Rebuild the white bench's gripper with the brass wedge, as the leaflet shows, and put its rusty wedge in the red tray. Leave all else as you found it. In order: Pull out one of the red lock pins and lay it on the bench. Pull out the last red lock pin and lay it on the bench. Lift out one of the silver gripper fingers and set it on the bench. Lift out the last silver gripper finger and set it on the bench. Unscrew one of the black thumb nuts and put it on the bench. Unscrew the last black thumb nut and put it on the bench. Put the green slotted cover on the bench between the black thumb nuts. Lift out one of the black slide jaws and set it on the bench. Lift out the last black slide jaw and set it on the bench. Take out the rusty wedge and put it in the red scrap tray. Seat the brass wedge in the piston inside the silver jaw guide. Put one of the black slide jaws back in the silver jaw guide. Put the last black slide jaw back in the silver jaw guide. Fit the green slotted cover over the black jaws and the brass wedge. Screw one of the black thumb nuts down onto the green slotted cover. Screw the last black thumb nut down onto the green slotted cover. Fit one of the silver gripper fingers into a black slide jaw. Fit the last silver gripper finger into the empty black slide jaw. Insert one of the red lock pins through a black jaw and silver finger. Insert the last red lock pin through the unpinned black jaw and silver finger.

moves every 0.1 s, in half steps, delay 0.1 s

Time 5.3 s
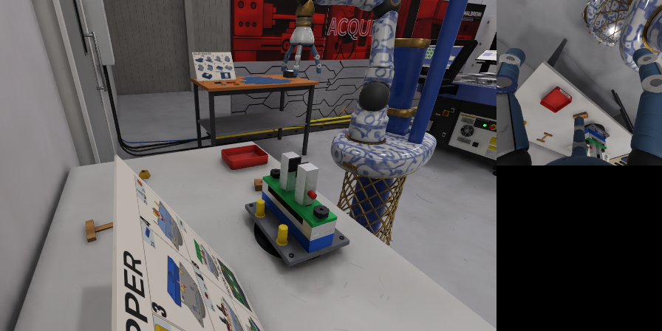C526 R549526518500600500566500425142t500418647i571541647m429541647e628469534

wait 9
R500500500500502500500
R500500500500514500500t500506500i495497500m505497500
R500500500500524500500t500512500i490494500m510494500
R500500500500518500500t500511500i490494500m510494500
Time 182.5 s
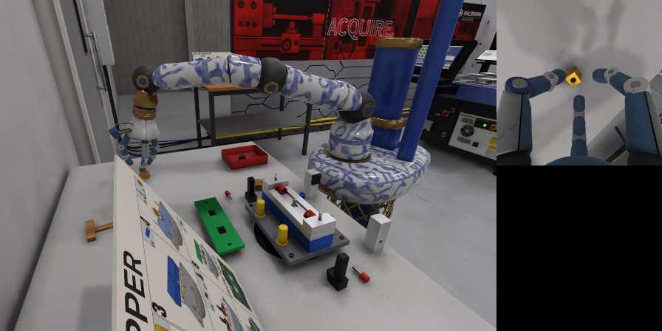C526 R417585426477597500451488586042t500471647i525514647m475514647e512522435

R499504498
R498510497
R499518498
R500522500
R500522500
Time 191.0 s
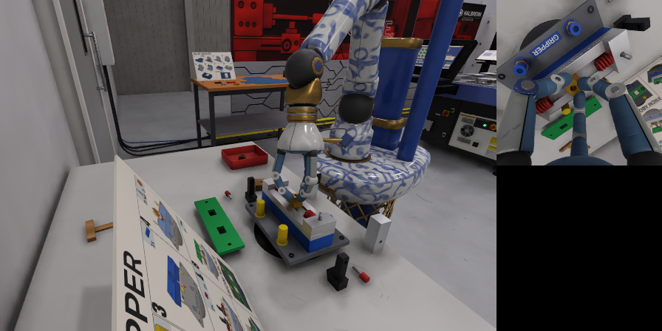C526 R526572362503595470440477423013t500480646i505503645m485509645e572471435

R495502499507500484500
R497500499
R500500500
hold
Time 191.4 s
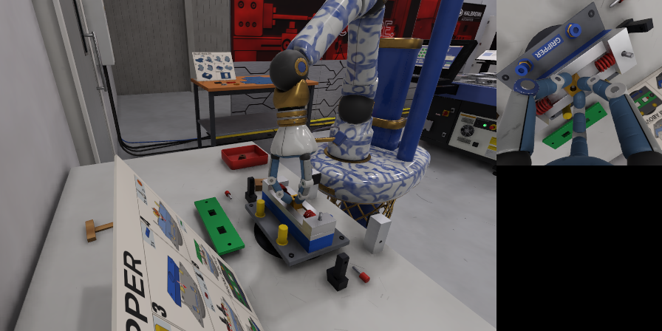C526 R525573362512596474439487422013t500480646i505502645m485509645e567474430

Rt500505498i498499499m505495498
Rt500502500i499500500m502498500
Rt500499500i501500500m499500500
Rt500499500i501501500m499500499
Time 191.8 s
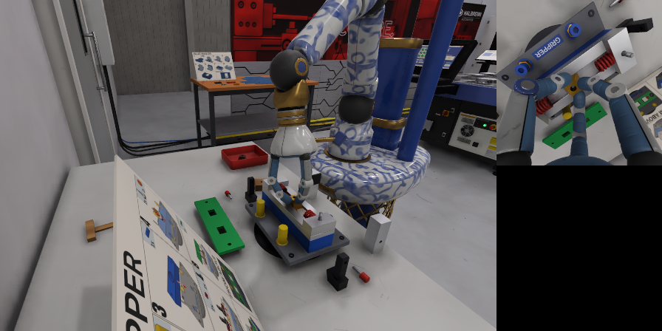C526 R525573362511596474439486422015t500479646i506503645m484510646e567474430

Rt500498500i502501500m499501499
Rt500497500i503501500m498501500
Rt500494500i506503500m495502500
Rt500496500i511507501m495502501
Rt500499500i512508501
Rt500502500i510506501m499501501
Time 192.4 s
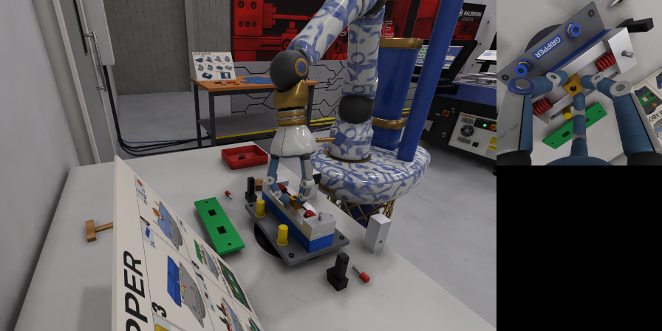C526 R525573362511596474439486422026t500474646i512506645m480512645e567474430

hold
hold
R500498500
R500492500
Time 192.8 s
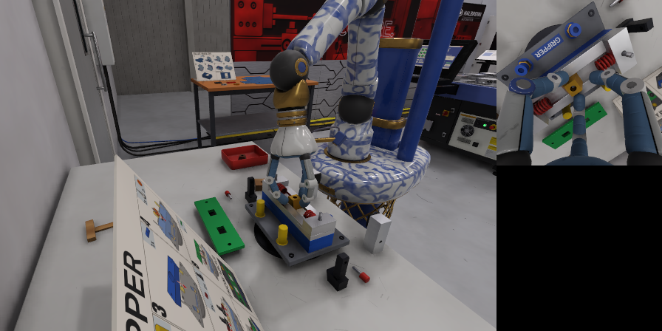C526 R525573362511596474439486422033t500476646i521512646m479513646e567474430

R500484500
R500478500
R502472496t500501500i499500500m501499500
R510466481505500501500t500502500i496498499m504498499
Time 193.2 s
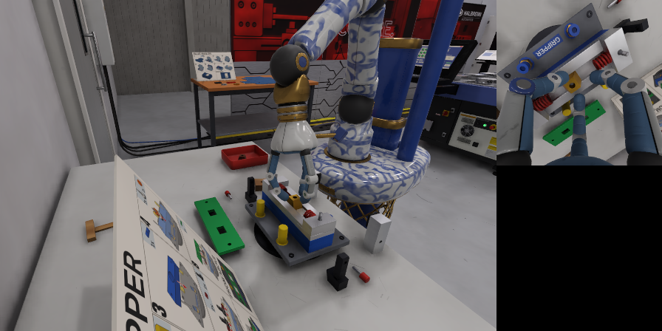C526 R525570362511596474439486422033t500476646i522512646m479513646e568473431

R518464459509498504500t500501500i499500500m501499500
R530472432515496505500t500502500i497498499m503498499
R541482414518496508500t500500501i501500501m499500501
R545502405520496511500
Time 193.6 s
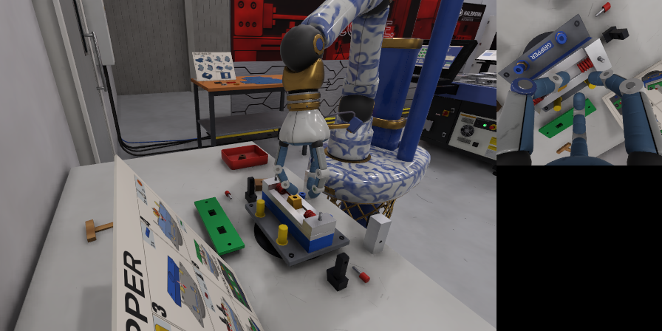C526 R529563355509598480440490420029t500477646i519511646m481511646e570475427

R544520408520496511500
R539538415517496509500
R534548427514496508500
R521546453510498506500
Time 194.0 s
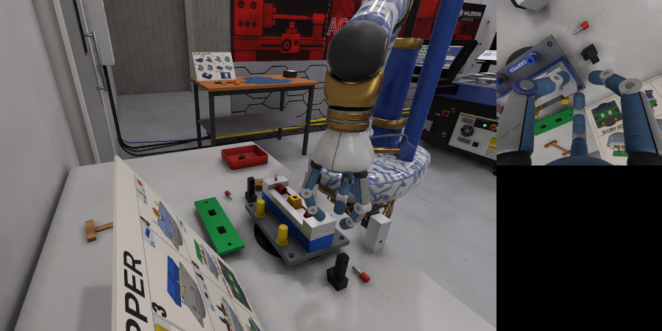C526 R538566336503600495443498418030t500477647i520511647m480511647e572486409

R512538477
R503522494
R502508499498498501500
R500500500
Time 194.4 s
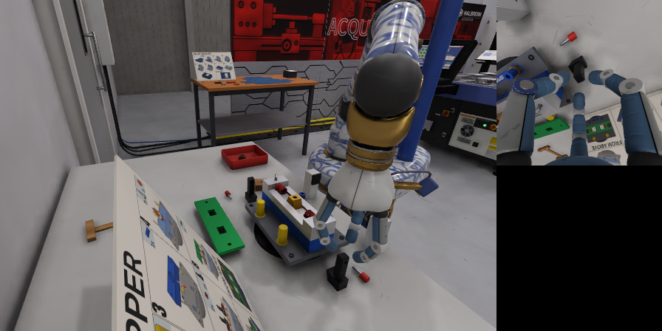C526 R541574329500600501444501417030t500477647i520511647m480511647e573493401

hold
hold
hold
R497506499
R497514499
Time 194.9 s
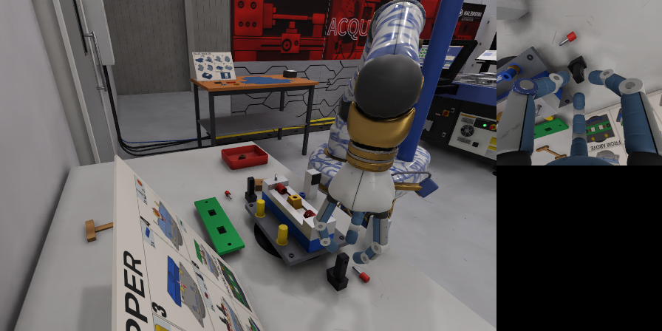C526 R541574329500600500444500417030t500477647i520511647m480511647e573493401

R499528498
R500538500
R500538500
R500532500
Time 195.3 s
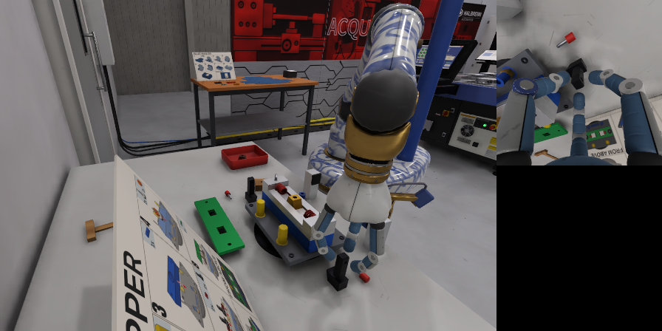C526 R541580329500600500444500417030t500477647i520511647m480511647e572495400

R500518500
R500506500
hold
Rt500504500i497499500m503499500
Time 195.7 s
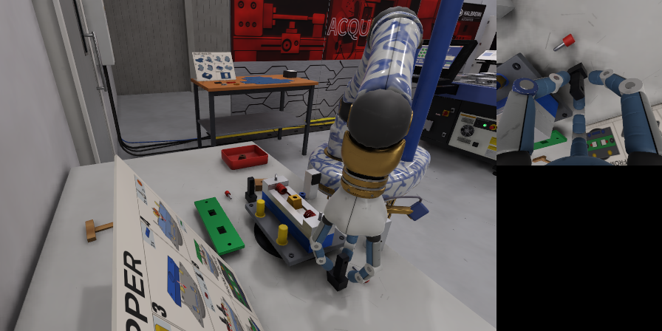C526 R540584329500600500444500417030t500477647i520511647m480511647e572496399

Rt500506500i495498500m505497500
Rt500506500i495497500
Rt500506500i495497500m505497500
Rt500506500i495497500m505497500
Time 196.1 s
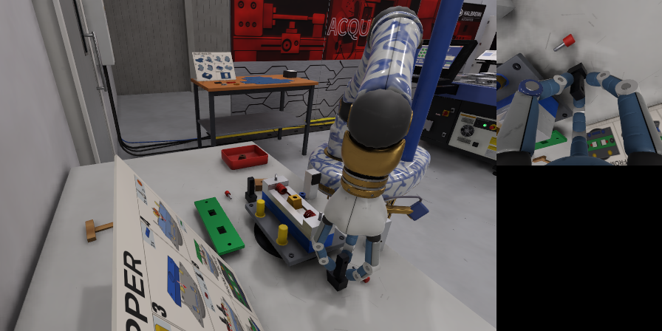C526 R540584329500600500444500417018t500484647i515509647m485509647e572496399

Rt500501500i495497500m505497500
Rt500500499i495497499m501499499
Ri495497500
Ri495497500
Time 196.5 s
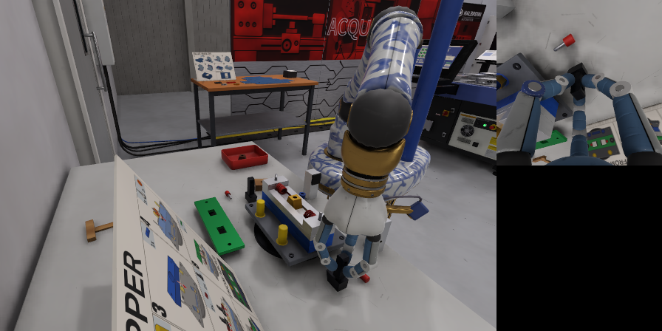C526 R540584329500600500444500417013t500484647i510506647m486508647e572496399

Rt500504498i497498498m506496497
Rt500508497i494497495m510494496
Rt500506498i497499497m508496497
Rm506496498
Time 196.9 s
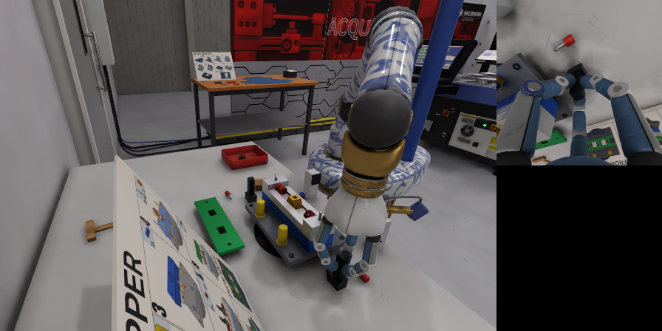C526 R540584329500600500444500417010t500485647i509505646m488508647e572496399

Ri497498498m506495497
Ri496498498
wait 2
R500488500m506494497
R500474500
R498452504
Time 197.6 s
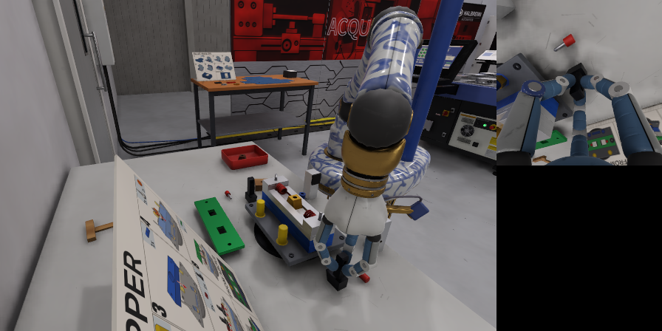C526 R541584329500600500444500417011t500485647i509505646m487508647e572495399

R496432509499500503500m507494496
R496414516t500506497i495497497
R494402522498502504500m508493495
R488402532497502506500
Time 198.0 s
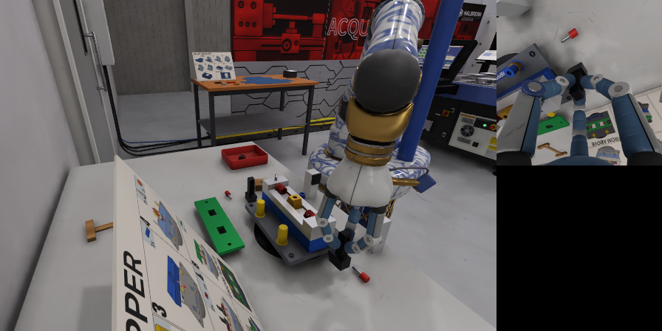C526 R540568331498600499444498417010t500485647i509505646m487508647e574488406

R487410545497502511500m507493496
R479442568493502516500
R473474585491502521500
R469500594491502521500
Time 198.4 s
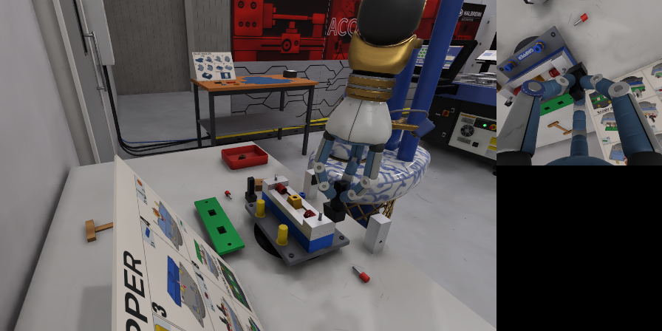C526 R535553343489599494444489418010t500485647i509505646m487507647e578476421

R475516584493500520500
R483528558496500514500
R492528530
R496520509499502503500
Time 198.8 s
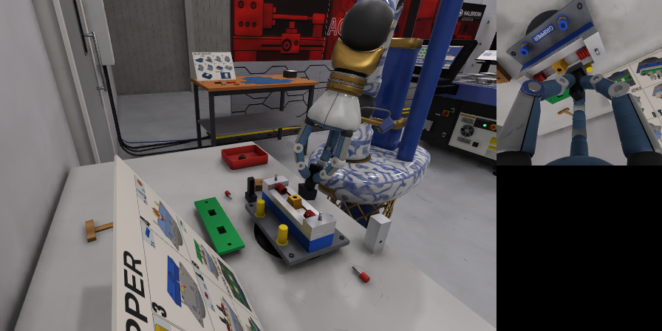C526 R531556357478597489445478419010t500485647i509505646m487507647e581471432

hold
hold
hold
R503502501503502505500i496498498
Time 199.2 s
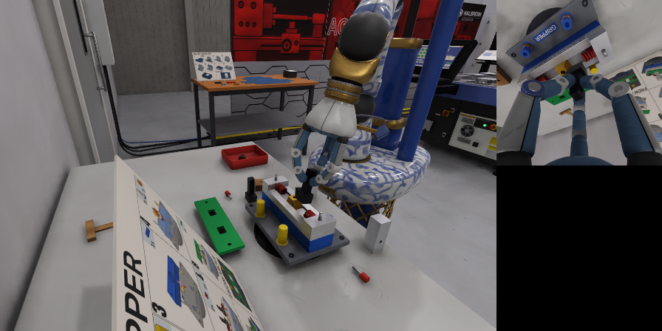C526 R530559358476596489445477420010t500485647i509505646m487507647e581470432

R504506500505504509500
R506514499504502507500e515504487
R503518498e511504487
R502520499499500503500
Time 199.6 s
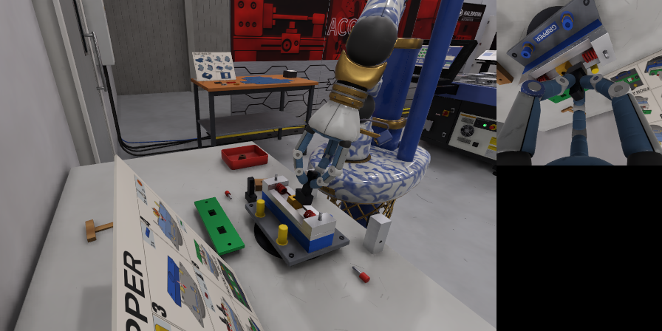C526 R531560358472596492445477420010t500485647i509505646m487507647e583471430

R500520500
R500514500
R500506500
R501502502
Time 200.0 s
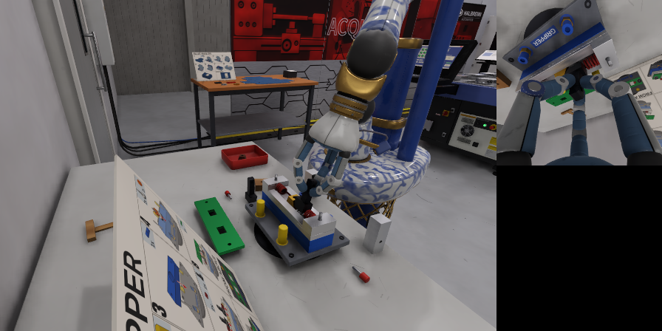C526 R531564358471595491445476420010t500485647i509505646m487507647e583472429

R504500502
Ri497499498m507493495
R503498501501500497500
R495500499506500487500
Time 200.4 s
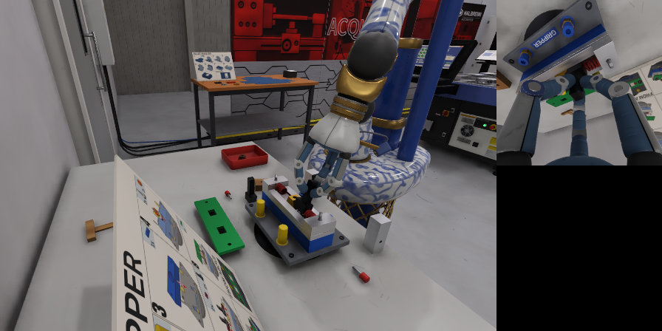C526 R531565358471595491445476420010t500485647i509505646m487507647e583471429

R485504495513500474500
R481506490516500468500
R482504489514500469500
R489502493507500480500
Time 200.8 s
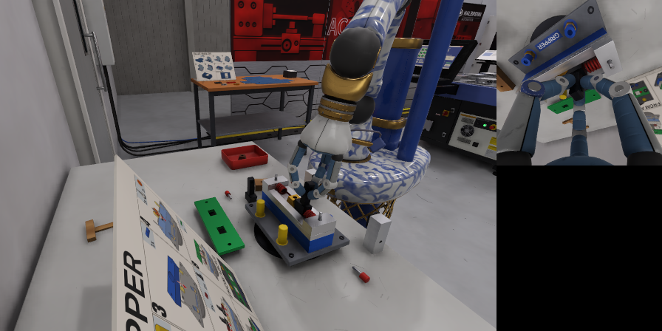C526 R529566357486599499442491419010t500485647i509505645m487507647e578475423

hold
Ri498498499
R501500502500500500500
Rt500505498i498499500m506494497
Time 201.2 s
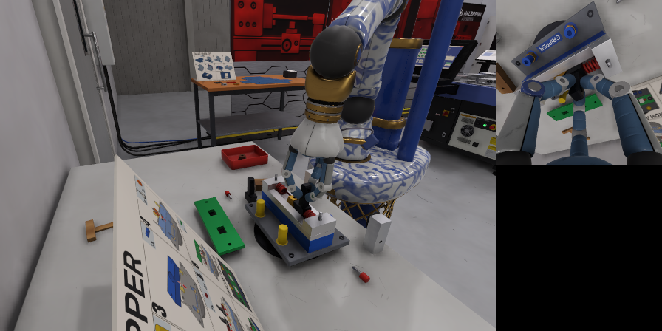C526 R528566356495600502442499419010t500485647i509505645m487507647e574478419

Rt500502499i499500500m502498499
Rt500499500i500500499m499500500
Rt500498500i501501499m499500500
Rt500498500i502501500m498500500
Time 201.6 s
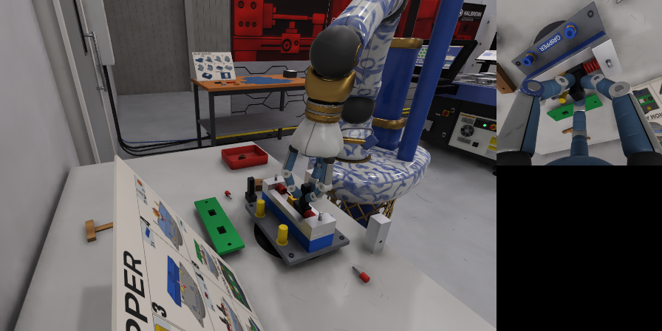C526 R528566356495600502442499419013t500484647i509506645m486509647e574478419

Rt500497500i503501500m498501500
Rt500495500i507504501m495502500
Ri507504501m495503499
Ri506504501m497502500
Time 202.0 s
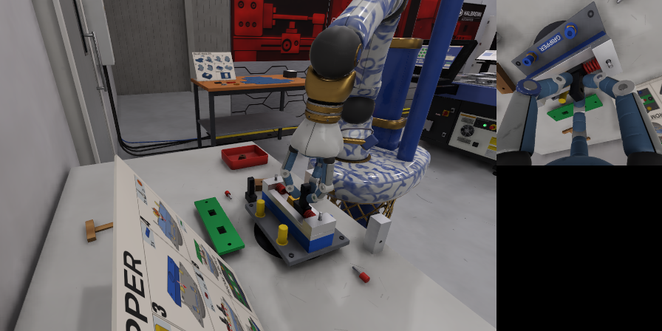C526 R528566356495600502442499419023t500479647i515509646m482510647e574478419

Rm499501500
Ri502501500
hold
R500496500
R500486500
